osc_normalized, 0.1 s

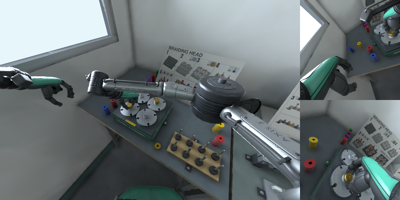R 500 114 90, 0 0 -100, 80 -61 1, 22, tips 9 26 124, 23 62 124, 6 64 124, -10 43 55, -22 42 51. L 467 388 157, 0 0 -100, -97 26 0, 38, tips 15 -20 124, 24 -73 125, 6 -73 126, -10 -40 66, -21 -39 60. Base. Head 1 36. Camera 155 1 469, 71 1 -71, 2 -100 0

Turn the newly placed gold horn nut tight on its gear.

[-0.003, 0.001, 0.000, 0.001, 0.001, 0.253, 0.48, -0.002, -0.012, 0.002, 0.000, 0.009, 0.000, 0.000, 0.009, 0.000, 0.000, 0.000, 0.000, 0.000, 0.000, 0.000, 0.000, 0.000, 0.000, 0.000, 0.000, 0.000, 0.20, 0.000, 0.000, 0.000, 0.000, 0.000, 0.000, 0.000, 0.000, 0.000, 0.000, 0.000, 0.000, 0.000, 0.000, 0.000, 0.000, 0.000, 0.000, 0.000, 0.000]
